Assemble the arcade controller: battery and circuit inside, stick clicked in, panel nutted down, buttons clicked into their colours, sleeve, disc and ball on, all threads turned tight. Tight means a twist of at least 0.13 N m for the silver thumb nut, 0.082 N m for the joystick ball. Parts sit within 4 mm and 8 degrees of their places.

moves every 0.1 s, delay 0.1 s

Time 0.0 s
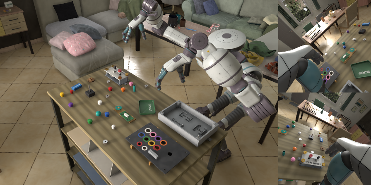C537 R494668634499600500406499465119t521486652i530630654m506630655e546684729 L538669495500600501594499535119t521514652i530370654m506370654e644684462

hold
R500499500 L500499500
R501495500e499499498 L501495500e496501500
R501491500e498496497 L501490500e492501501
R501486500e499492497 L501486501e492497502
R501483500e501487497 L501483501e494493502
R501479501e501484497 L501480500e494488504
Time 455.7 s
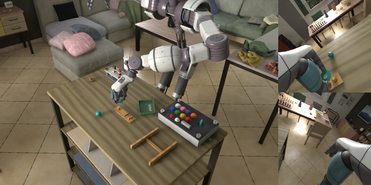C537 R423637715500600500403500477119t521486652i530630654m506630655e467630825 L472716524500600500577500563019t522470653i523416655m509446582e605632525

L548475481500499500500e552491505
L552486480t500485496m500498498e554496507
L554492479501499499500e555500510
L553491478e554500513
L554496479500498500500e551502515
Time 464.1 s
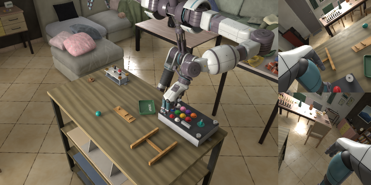C537 R424636715500600500403500477119t521486652i530630654m506630655e467630825 L533710490500600500572500569025t521474653i522410654m508446593e662634540

L441505512e452493475
L441506513e450496477
L441506513e448497479
L441505514e446498481
L441505513e445499484
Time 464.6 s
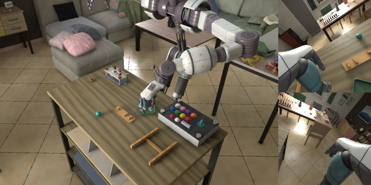C537 R424636715500600500403500477119t521486652i530630654m506630655e467630825 L504713497500600500572500569025t521474653i522410654m508446593e635631530

L441505513e446500487
L441504513e445500490
L442507514e444502492
L441505513e442502494
L441506513e442503497
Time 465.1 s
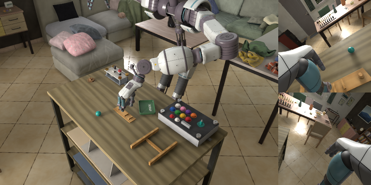C537 R424636715500600500403500477119t521486652i530630654m506630655e467630825 L475715504500600500572500569025t521474653i522410654m508446593e607632525

L441507513e442504500
L441507512e442505504
L443511513e442507506
L446515512e446510509
L453519511e451512510
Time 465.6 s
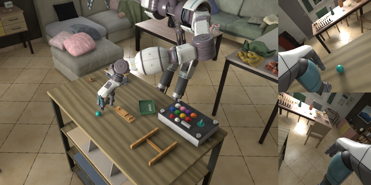C537 R424636715500600500403500477119t521486652i530630654m506630655e467630825 L446720511500600500572500569025t521474653i522410654m508446593e577635528

L467520507
L483520503
L495515500
hold
hold
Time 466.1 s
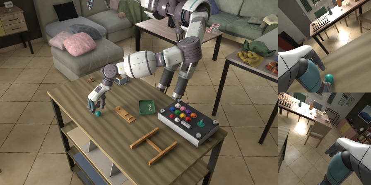C537 R424636715500600500403500477119t521486652i530630654m506630655e467630825 L436728513500600500572500569025t521474653i522410654m508446593e567639531

hold
hold
hold
hold
L501502500
L501504500
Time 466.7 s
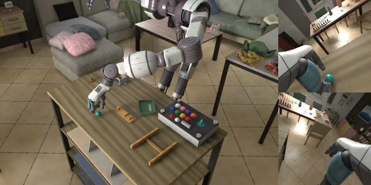C537 R424636715500600500403500477119t521486652i530630654m506630655e467630825 L436728513499600500572501569025t521474653i522410654m508446593e567639531

L500507500
L500507499
L500507500
L500506499
L500505500
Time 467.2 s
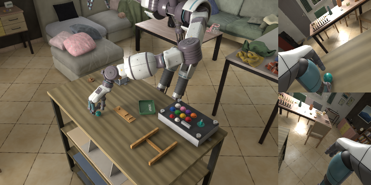C537 R424636715500600500403500477119t521486652i530630654m506630655e467630825 L437731513500600500572500569025t521474653i522410654m508446593e567641531

L500505500
L500506500
L500507500
L500506500
L499506500
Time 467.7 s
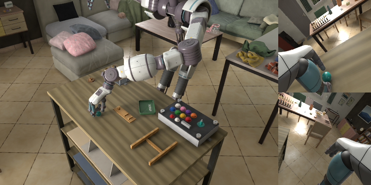C537 R424636715500600500403500477119t521486652i530630654m506630655e467630825 L437734513500600500572500569025t521474653i522410654m508446593e567643531

L500504500
hold
L500500500
hold
hold
L500500500500500499500t500497500i500502500
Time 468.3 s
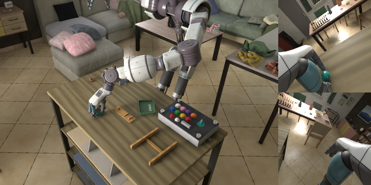C537 R424636715500600500403500477119t521486652i530630654m506630655e467630825 L436735513499600500572501569025t521474653i522410654m508446593e566644531

Lt500494500i500504500
hold
Lt500496500i500504500
Lt500496500i501504500
Li501504500
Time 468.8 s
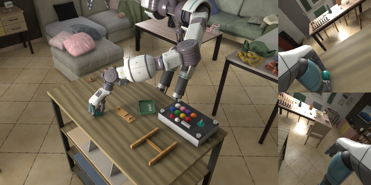C537 R424636715500600500403500477119t521486652i530630654m506630655e467630825 L436735513500600500572500569017t521468653i523415655m508446593e566643531

L500500501501500500500t499500500i501504500
Lt500498499i500502499e499497500
L500501500t501494499i500505499m500500497
Lt501490498i500507498m500501496
hold
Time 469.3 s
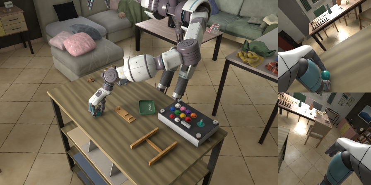C537 R424636715500600500403500477119t521486652i530630654m506630655e467630825 L436735513500600501572499569015t521466653i523416654m508446591e566643531

Li501509498m500500496
L501498500m500500496
L502490500m500500496
L506480499500499500500m500500496
L520474495500494500500
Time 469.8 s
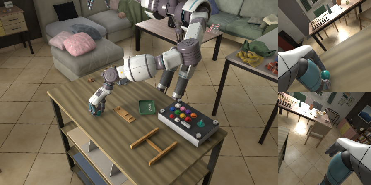C537 R424636715500600500403500477119t521486652i530630654m506630655e467630825 L437732513500600501572499570014t521466653i523417654m509446585e567641531

L536474492500490500500m500500496e531483491
L549478490500486500500e540484490
L554482488500484500500m500499497e543487491
L557487487500482499500e544492493
L557489487501482499500e543493496
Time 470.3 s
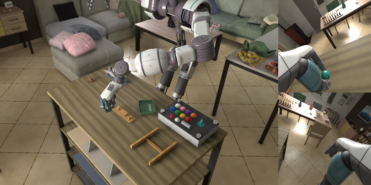C537 R424636715500600500403500477119t521486652i530630654m506630655e467630825 L457722508499600500556500583014t521466653i523417654m509446580e582636527

L557490488501481499500i501508499m500499499e542494498
L558491488500480499500e540494499
L559493488500479498500e538496500
L558492487500479499500e538497501
L556490487501479499500e537496502
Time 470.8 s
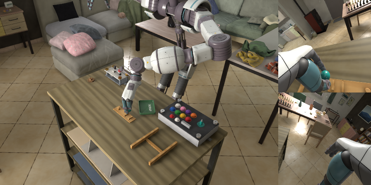C537 R424636715500600500403500477119t521486652i530630654m506630655e467630825 L488716501499600500522500598015t521466653i523417655m509444579e608632525

L557493488501479499500e535498503
L556492488500479498500e533498504
L556491488500479499500e533497506
L556492488500479499500
L556492487501478499500
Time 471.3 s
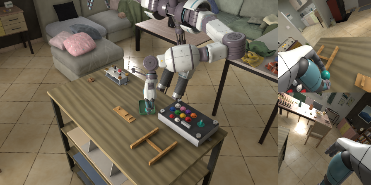C537 R424636715500600500403500477119t521486652i530630654m506630655e467630825 L516712494499600500486500599015t521466653i523417655m509444579e626631527

L557493488501478498500
L557492487500479499500
L557491487500480499500e534498511
L558492487500480499500e531498511
L558491488500480499500e530499512
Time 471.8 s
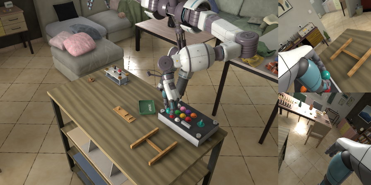C537 R424636715500600500403500477119t521486652i530630654m506630655e467630825 L544707487500600500452500588015t521466653i523417655m509444579e643631532

L558494488501480499500
L558494487501481499500
L558498487500483499500
L555502488500485499500
L549505489500487499500
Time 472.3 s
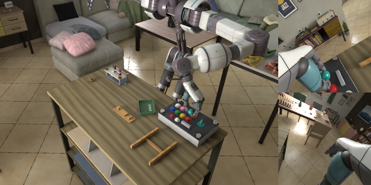C537 R424636715500600500403500477119t521486652i530630654m506630655e467630825 L570706481500600500430500571015t521466653i523417655m509444579e657633538

L534512492500491499500
L518516496500495499500
L505513498
hold
hold
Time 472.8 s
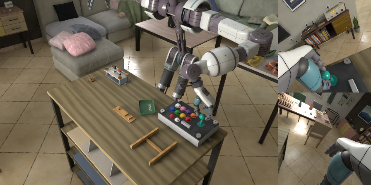C537 R424636715500600500403500477119t521486652i530630654m506630655e467630825 L583711478501600501422500563015t521466653i523417655m509444579e664634542

hold
hold
L501501500
L502501500
hold
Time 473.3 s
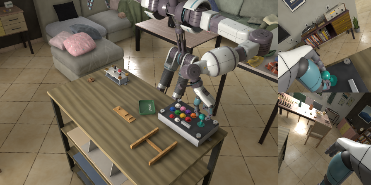C537 R424636715500600500403500477119t521486652i530630654m506630655e467630825 L583711478501600501422500563015t521466653i523417655m509444579e664634542

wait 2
L500501500
hold
L499503500
L499505500
L500506500
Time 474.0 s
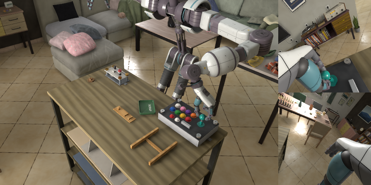C537 R424636715500600500403500477119t521486652i530630654m506630655e467630825 L583712478501600501422500563015t521466653i523417655m509444579e664634542

L501506500
L500498500
hold
hold
Lt501490498i501510497
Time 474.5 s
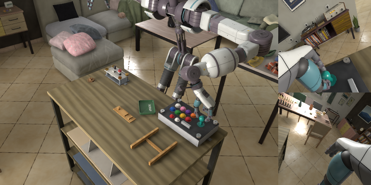C537 R424636715500600500403500477119t521486652i530630654m506630655e467630825 L583713478501600501422500563015t522466653i523416655m509444579e664635542

hold
hold
L500505500t501491498i501508498
L500508500499501500500t501493499i501506499
L500506500499502500500t501495499i501505499m500500501
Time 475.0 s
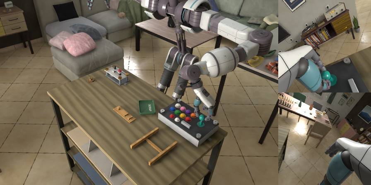C537 R424636715500600500403500477119t521486652i530630654m506630655e467630825 L583713478501600500422500563015t522466653i523417654m509444579e664635542

L500502500500504500500t501497499i501505499m500500502
L501502500500506500500t500497500i500504500m500501504
L500501500500508500500t500498500m500501504
L500501500500511500500m500501504
L500502499500514500500i500503499m500500504
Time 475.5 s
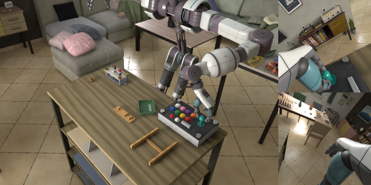C537 R424636715500600500403500477119t521486652i530630654m506630655e467630825 L583714478501600500428501570015t522466653i523416655m509446583e666635543

L501502500500517500500
L501502500500520501500m500500503
L501502500500530501500t499498500
L501501500500539500500m500500502
L501501500500541500500
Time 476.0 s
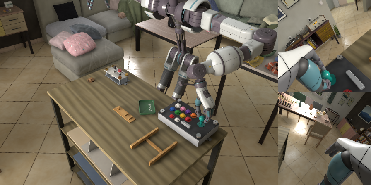C537 R424636715500600500403500477119t521486652i530630654m506630655e467630825 L583714478501600500460500592015t522466654i523416655m509446587e677635551

L501501500500538501500e529501525
L501501500500534501500m500500501
L500501500500530501500
L500501500500527501500
L501500500500525501500
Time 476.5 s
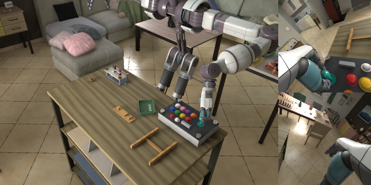C537 R424636715500600500403500477119t521486652i530630654m506630655e467630825 L583714478502600500518500598015t521466654i523416655m509446589e687635560

L501500500500524501500e509502510
L501500500500523501500
L500500500500523501500
L501500500501522501500
L500500500501522501500
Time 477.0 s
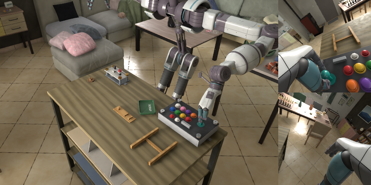C537 R424636715500600500403500477119t521486652i530630654m506630655e467630825 L583714478501600499556500583015t521466654i523416655m509446589e691635564

L500500500500522501500
L500500500500523500500
L500500500500523500500e497503497
L500500500501523500500
L500500500501523500500
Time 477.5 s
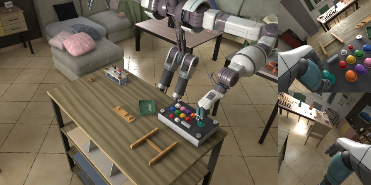C537 R424636715500600500403500477119t521486652i530630654m506630655e467631825 L584714478501600499583500555015t521466654i523416655m509446589e690635563

L500500500500524500500t501499500
L500501500500524500500
L500500500501524500500
L500500500501525500500
L500500500501526500500
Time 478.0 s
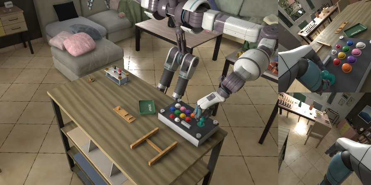C537 R424636715500600500403500477119t521486652i530630654m506630655e467631825 L584714478500600500598500518015t521466654i523416655m509446589e685636558

L500501500500527500500t501498499
L500501500500528499500
L500501500500530499500
L500500500501533499500
L500500499501536499500
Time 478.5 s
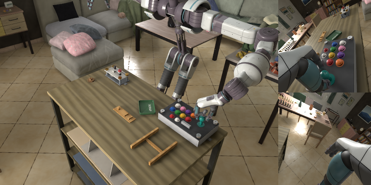C537 R424636715500600500403500477119t521486652i530630654m506630655e467631825 L584715478500600500597500475015t522466653i523416655m509446589e677636551

L500500499500540499500e463496473
L500501500500543499500
L499499500500547499500
L500502500500550498500e455496476
L499500499500553498500
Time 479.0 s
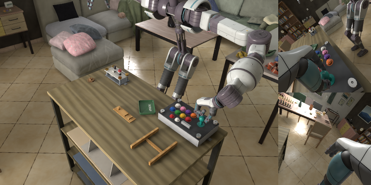C537 R424636715500600500403500477119t521486652i530630654m506630655e467630825 L584715478499600500550500413015t522466653i523416655m509446589e655634537

L499500499500555498500
L499501500500557498500
L499500501500554498500e476494491
L499500501500535498500
L499499500499515498500
